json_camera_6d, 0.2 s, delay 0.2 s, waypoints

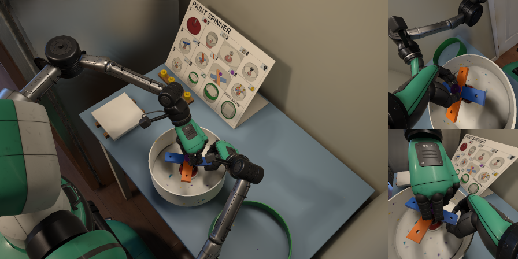R 43 100 1095, -47 43 77, 8 -85 53, 14, tips 15 26 124, 15 65 125, 7 45 63, -10 43 56, -22 42 50. L -17 84 1076, -2 51 86, -60 -69 40, 21, tips 16 -29 124, 24 -65 125, 6 -64 125, -10 -40 59, -21 -40 53. Base. Camera 1096, 1 -53 -85
{"right": {"position": [0.043, 0.100, 1.095], "rotation": [-0.878, -0.311, -0.364, 0.081, -0.845, 0.528], "gripper": 0.014, "thumb": [0.015, 0.026, 0.124], "index": [0.015, 0.065, 0.125], "middle": [0.007, 0.045, 0.063], "ring": [-0.010, 0.043, 0.056], "little": [-0.022, 0.042, 0.050]}, "left": {"position": [-0.017, 0.084, 1.076], "rotation": [-0.803, 0.504, -0.317, -0.596, -0.695, 0.403], "gripper": 0.021, "thumb": [0.016, -0.029, 0.124], "index": [0.024, -0.065, 0.125], "middle": [0.006, -0.064, 0.125], "ring": [-0.010, -0.040, 0.059], "little": [-0.021, -0.040, 0.053]}, "base": [0.000, 0.000, 0.000]}

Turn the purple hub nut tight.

{"right": {"position": [0.043, 0.101, 1.096], "rotation": [-0.878, -0.310, -0.366, 0.078, -0.845, 0.529], "gripper": 0.001, "thumb": [0.016, 0.046, 0.118], "index": [0.018, 0.046, 0.119], "middle": [0.007, 0.045, 0.063], "ring": [-0.010, 0.043, 0.056], "little": [-0.022, 0.042, 0.050]}, "left": {"position": [-0.018, 0.085, 1.075], "rotation": [-0.984, -0.158, 0.080, 0.177, -0.844, 0.507], "gripper": 0.007, "thumb": [0.017, -0.048, 0.118], "index": [0.023, -0.059, 0.123], "middle": [0.006, -0.056, 0.122], "ring": [-0.010, -0.041, 0.056], "little": [-0.021, -0.040, 0.052]}, "base": [0.000, 0.000, 0.000]}
